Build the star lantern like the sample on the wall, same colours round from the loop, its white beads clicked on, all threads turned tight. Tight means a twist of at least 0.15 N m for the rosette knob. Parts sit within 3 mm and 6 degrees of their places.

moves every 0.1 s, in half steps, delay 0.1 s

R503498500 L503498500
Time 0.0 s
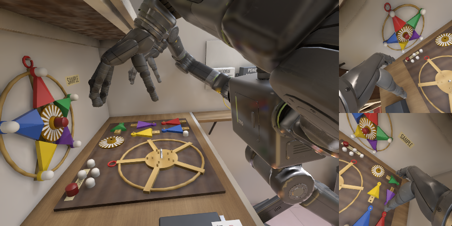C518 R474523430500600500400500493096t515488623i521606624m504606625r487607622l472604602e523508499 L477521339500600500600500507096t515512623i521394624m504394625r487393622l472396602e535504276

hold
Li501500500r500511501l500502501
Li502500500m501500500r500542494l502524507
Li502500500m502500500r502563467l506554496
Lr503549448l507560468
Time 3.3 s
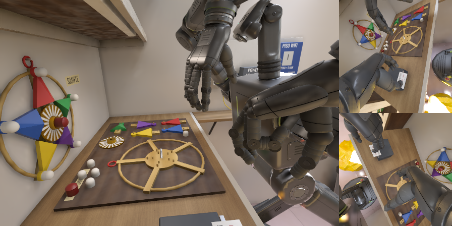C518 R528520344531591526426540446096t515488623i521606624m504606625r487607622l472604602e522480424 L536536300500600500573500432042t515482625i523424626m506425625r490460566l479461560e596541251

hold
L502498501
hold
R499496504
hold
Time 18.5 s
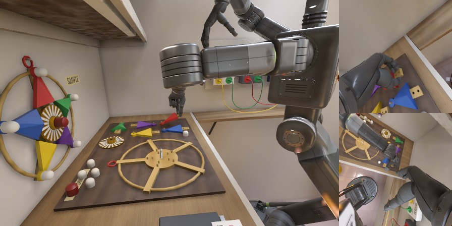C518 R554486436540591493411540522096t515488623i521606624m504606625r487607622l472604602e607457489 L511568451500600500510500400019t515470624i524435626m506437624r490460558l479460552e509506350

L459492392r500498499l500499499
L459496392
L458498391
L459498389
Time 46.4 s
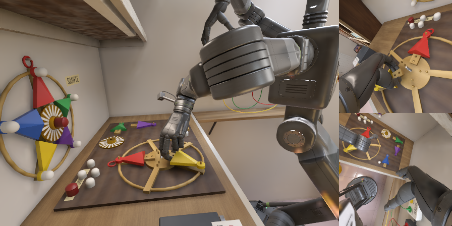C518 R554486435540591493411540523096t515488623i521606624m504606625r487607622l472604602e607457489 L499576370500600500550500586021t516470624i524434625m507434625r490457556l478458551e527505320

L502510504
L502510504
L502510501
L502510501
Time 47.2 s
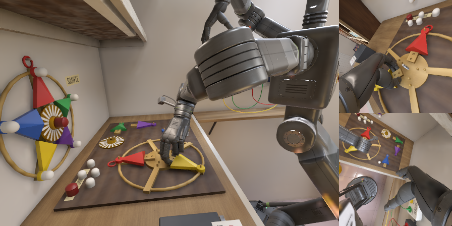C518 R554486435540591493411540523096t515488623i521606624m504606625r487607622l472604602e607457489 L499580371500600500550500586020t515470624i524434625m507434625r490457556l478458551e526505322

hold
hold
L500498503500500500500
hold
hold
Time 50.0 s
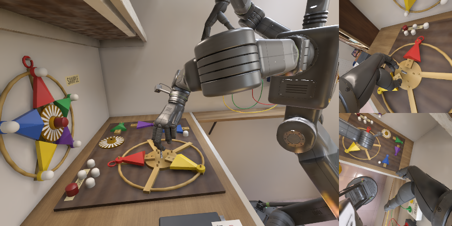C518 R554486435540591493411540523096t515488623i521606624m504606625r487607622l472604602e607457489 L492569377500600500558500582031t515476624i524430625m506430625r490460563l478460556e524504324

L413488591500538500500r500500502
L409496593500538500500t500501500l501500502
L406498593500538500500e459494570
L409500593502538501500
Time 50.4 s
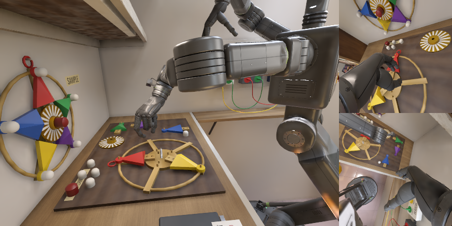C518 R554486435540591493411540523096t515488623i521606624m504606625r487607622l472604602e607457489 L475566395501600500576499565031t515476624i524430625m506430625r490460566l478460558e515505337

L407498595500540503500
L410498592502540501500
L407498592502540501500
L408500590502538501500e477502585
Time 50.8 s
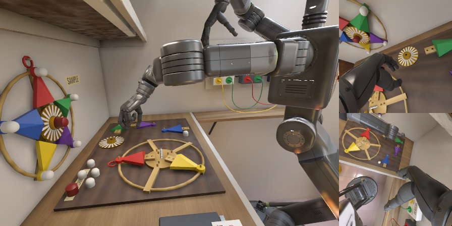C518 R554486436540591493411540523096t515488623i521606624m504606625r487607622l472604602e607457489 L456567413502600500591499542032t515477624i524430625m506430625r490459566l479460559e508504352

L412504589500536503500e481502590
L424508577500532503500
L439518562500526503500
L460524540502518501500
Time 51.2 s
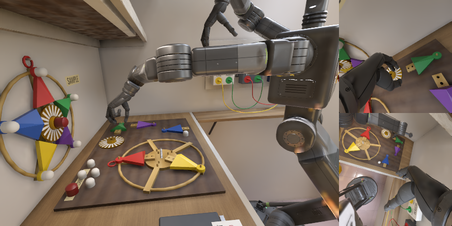C518 R554486436540591493411540523096t515488623i521606624m504606625r487607622l472604602e607457489 L439568431502600499598498519032t515477624i524430625m506430625r490459566l479460559e504505369

L475528524503510503500
L491526508
L500518503500502503500
L503508500
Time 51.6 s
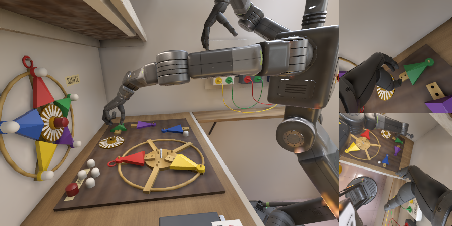C518 R554486436540591493411540523096t515488623i521606624m504606625r487607622l472604602e607457489 L432573437501600500599499510032t515477624i524430625m506430625r490459566l479460559e504508377

L503502500
hold
hold
hold
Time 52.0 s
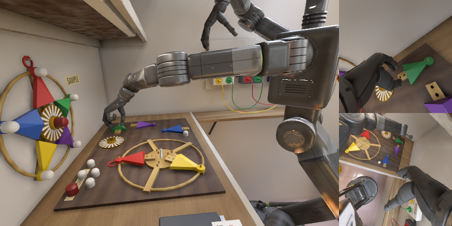C518 R554486436540591493411540522096t515488623i521606624m504606625r487607622l472604602e607457489 L432575437501600500600499510032t515477624i524430625m506430625r490459566l479460559e504509377

hold
hold
hold
L504496498
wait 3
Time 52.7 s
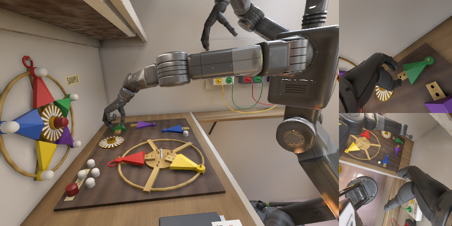C518 R554486436540591493411540523096t515488623i521606624m504606625r487607622l472604602e607457489 L432575437501600500600499510032t515477624i524430625m506430625r490459566l479460559e504509377

L503502503
L505508504
L505518504502500501500
L504524501
L504528501
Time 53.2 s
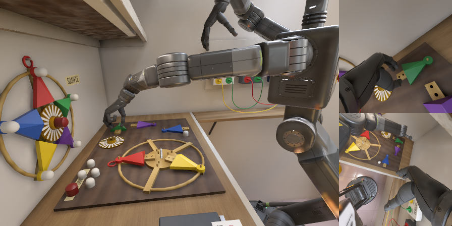C518 R554486436540591493411540522096t515488623i521606624m504606625r487607622l472604602e607457489 L433577437500600500600500510032t515477624i524430625m506430625r490459566l479460559e504510377

L504524501
L503516500
L503508500
hold
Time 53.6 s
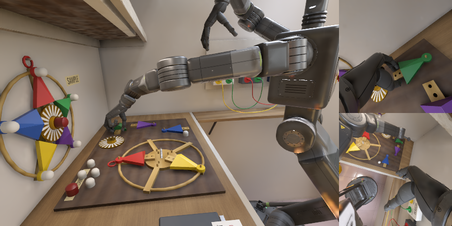C518 R554486436540591493411540523096t515488623i521606624m504606625r487607622l472604602e607457489 L433582437500600500600500510032t515477624i524430625m506430625r490459566l479460559e504513378

hold
hold
Lt500496500i500504500m500504500
hold
Li500504500
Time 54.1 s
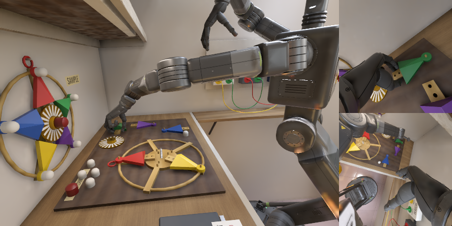C518 R554486436540591493411540522096t515488623i521606624m504606625r487607622l472604602e607457489 L433583437500600500600500510028t515475624i524432625m506432625r490459566l479460559e504513378

Lt500502500i500504500m500504500
Lt500498500i500501500m500501500
Lt501490498i499502499m500502499r500500498l500500499
Lt501483496i499504499m500504498r500500497l500500497
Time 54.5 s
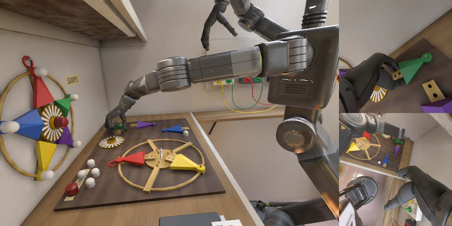C518 R554486436540591493411540522096t515488623i521606624m504606625r487607622l472604602e607457489 L433583437500600500600500510026t515475624i524434625m506434625r490459566l479460559e504513378

Lt501483495i499506498m500506497
L503494500t501485496i499509498m500508497r500500497l501500498
L503488500r500500497l501499498
L504476498l501499498
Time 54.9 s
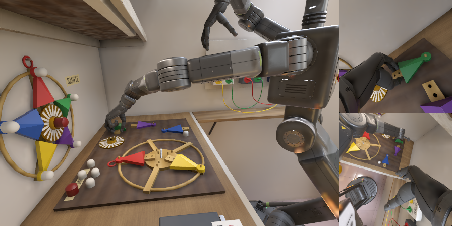C518 R554486436540591493411540522096t515488623i521606624m504606625r487607622l472604602e607457489 L433582437500600500600500510022t515471624i523434625m507434624r490460562l479460556e504513378

L505462497r500500497l500500498
L513450490500498500500m499507498l500500498e499474476
L525444479500496500500r500499497l500500498e499468463
L540444463500494500500
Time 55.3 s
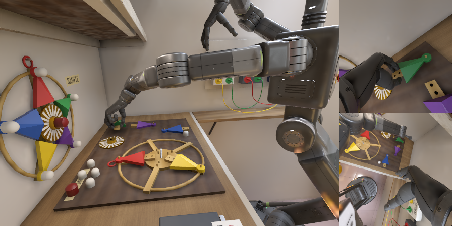C518 R554486436540591493411540523096t515488623i521606624m504606625r487607622l472604602e607457489 L434575436500600500599500511021t515471624i523435625m506435624r490460559l479460553e504510376

L556450447500492500500r500499498l500499498
L569462435500490500500
L577476428498488499500
L582486425498486499500r499499499
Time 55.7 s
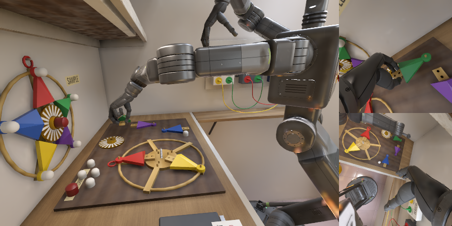C518 R554486436540591493411540522096t515488623i521606624m504606625r487607622l472604602e607457489 L445566425499600501599501516021t515471624i523435625m506435624r491459557l479459551e505505361

L584494422498486499500
L584496422500486500500
L584498422500486497500
L584498422500486497500
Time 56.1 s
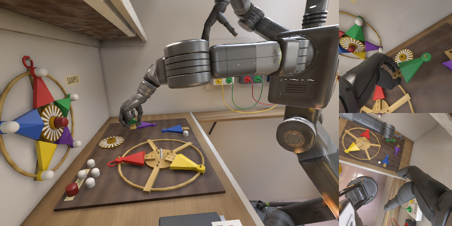C518 R554486436540591493411541522096t515488623i521606624m504606625r487607622l472604602e607457490 L461565410499600500597501526021t515471624i523435625m506435624r490458556l478459551e511505344

L586500420498486499500
L583502423498488499500
L578506427498488499500
L565514439498490499500
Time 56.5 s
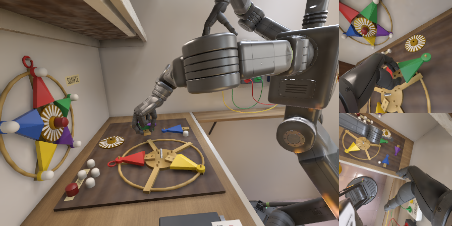C518 R554486435540591493411540522096t515488623i521606624m504606625r487607622l472604602e607457490 L477566394499600500594500534021t515471624i523435625m506435624r490458556l478459551e520504329

L551524454498492499500
L534534471501494498500
L517538485
L507534495
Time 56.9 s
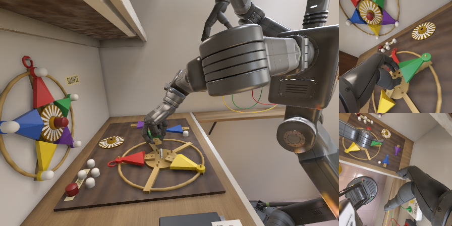C518 R554486435540591493411540523096t515488623i521606624m504606625r487607622l472604602e607457490 L486571385500600500592500539021t515471624i523435625m506435624r490458556l478459551e527504321

L502524501498500499500
L502512504
L502504501
L502500501
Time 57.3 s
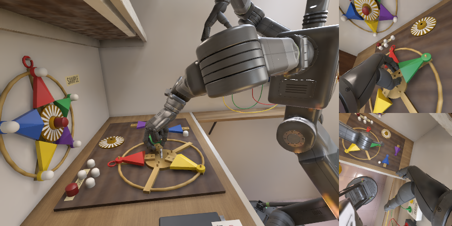C518 R554486435540591493411540523096t515488623i521606624m504606625r487607622l472604602e607457490 L486576385500600500592500539021t515471624i523435625m506435624r490458556l478459551e526504321

hold
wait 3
L500498503t500486496m500506498r500499499
hold
L500498503
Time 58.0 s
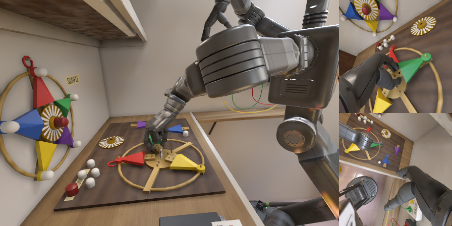C518 R554486435540591493411540523096t515488623i521606624m504606625r487607622l472604602e607457489 L486576385500600500592500539021t515471624i523435625m506435624r490458556l478459551e526504322

hold
hold
L499498502502500501500
L499500502503500503500
L500504500503500503500
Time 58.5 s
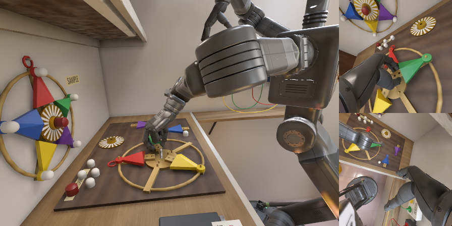C518 R554486435540591493411540523096t515488623i521606624m504606625r487607622l472604602e607457490 L486576385500600500592500539021t514471624i523435625m506435625r490457556l478459551e526504322

L500508500
L502508501502502501500
L500508503
L502508501
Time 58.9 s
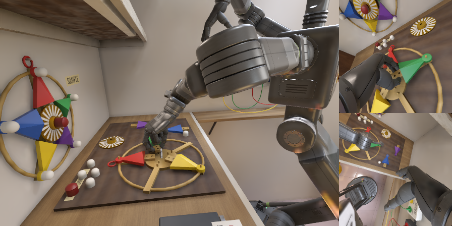C518 R554486435540591493411540523096t515488623i521606624m504606625r487607622l472604602e607457489 L486578385499600502592500539021t514471624i523435625m506435625r490457556l478459551e526504321

L502510501
L502510501
L502508501
L502504501
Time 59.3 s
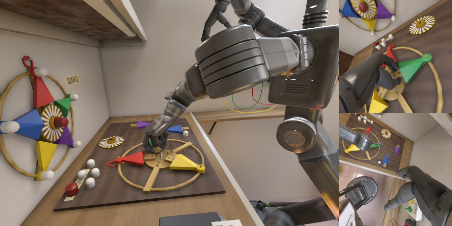C518 R554486435540591493411540523096t515488623i521606624m504606625r487607622l472604602e607457490 L486580385499600502592500539021t514471624i523435625m506435625r490457556l478459551e526504322

hold
hold
hold
L502498501500500500500
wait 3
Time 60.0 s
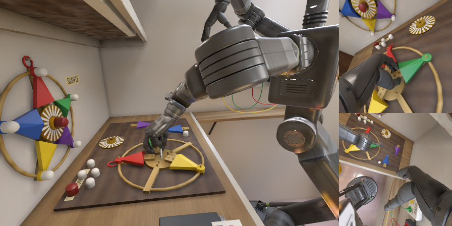C518 R554486435540591493411540523096t515488623i521606624m504606625r487607622l472604602e607457489 L486580385499600502592500539023t514472624i523435625m506435625r490457556l478459551e526504322

Lt501491498i500504499m500504499
Lt500499500i500501500m500501500
Lt500501500i500499500m500499500
Lt500501500i500498500m500498500
Lt500501500i500498500m500498500
Lt500502500i500498500m500498500
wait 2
L500496503t500502500
L500488503
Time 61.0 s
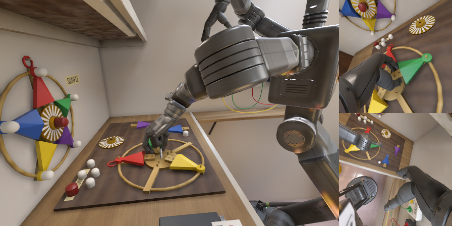C518 R554486435540591493411540523096t515488623i521606624m504606625r487607622l472604602e607457489 L486580385499600502592500539028t514475624i523432625m506432625r490457556l478459551e526504322

L500476503t500501500i500499500m500499500r500501502l500501502
L499464504500502500500t501500500i500498500r500501504l500501503
L497454510500508500500t501500500m500499500
L489450522498516499500m500499500r500501506l501501505
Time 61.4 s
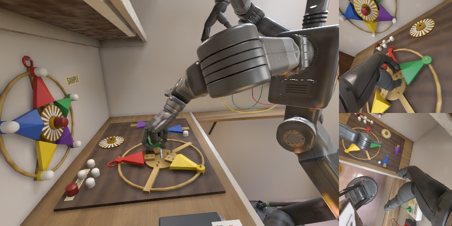C518 R554486435540591493411540523096t515488623i521606624m504606625r487607622l472604602e607457490 L485576386499600502593500538030t514476624i523431625m506431625r490458559l478459553e527504321

L482456537498528499500r500500504
L474466551500538500500r500500503l500500503
L468476562500548500500r500500502l500500502
L466484567500552500500
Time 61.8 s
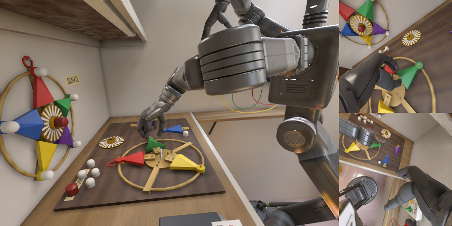C518 R554486435540591493411540523096t515488623i521606624m504606625r487607622l472604602e607457490 L481568394500600502598500518031t515476624i523430625m506430625r490459563l478460558e526504321

L467490569500552500500r500500502
L467492569500552500500r500501501l500501501
L467496569500552500500r500501501
L466498567502554501500
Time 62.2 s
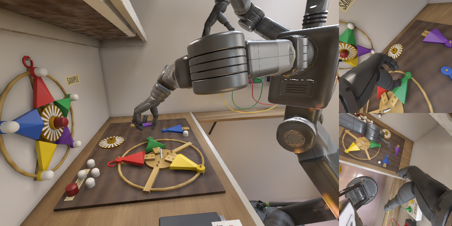C518 R554486435540591493411540523096t515488623i521606624m504606625r487607622l472604602e607457489 L474566407501600501598499481031t515476624i523430625m506430625r490459565l478461559e522504326

L467498566502554501500l501500500
L468498567500552503500t500501500
L468498567499552502500
L468498567499552502500e471500548
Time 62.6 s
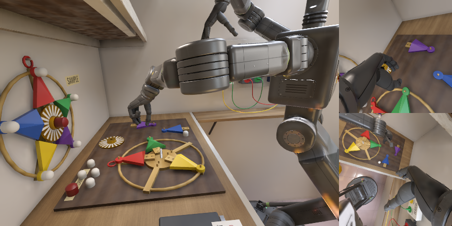C518 R554486435540591493411540523096t515488623i521606624m504606625r487607622l472604602e607457489 L467566421501600501585499447031t515476624i523430625m506430625r490460566l479461560e517506333

L466496567502554501500
L466496567502554501500
L468498567502554501500
L468498567499552502500
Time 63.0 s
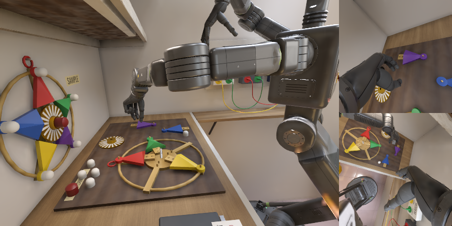C518 R554486436540591493411540523096t515488623i521606624m504606625r487607622l472604602e607457490 L460566434502600501560499420032t515477624i523430625m506430625r490460566l479461560e511506344

L468498567499552502500
L468498567500554503500
L469502563500552503500
L474508554500544503500
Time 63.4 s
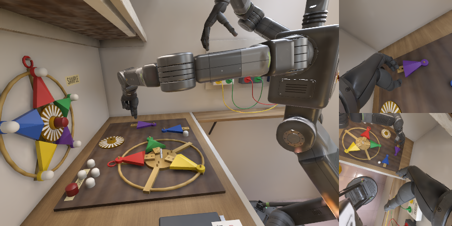C518 R554486436540591493411540523096t515488623i521606624m504606625r487607622l472604602e607457490 L453567448501600500527499404032t515477624i523430625m506430625r490460566l479461560e506509361

L482516542502536501500
L489526527502524501500
L494528513500514503500
L499524504
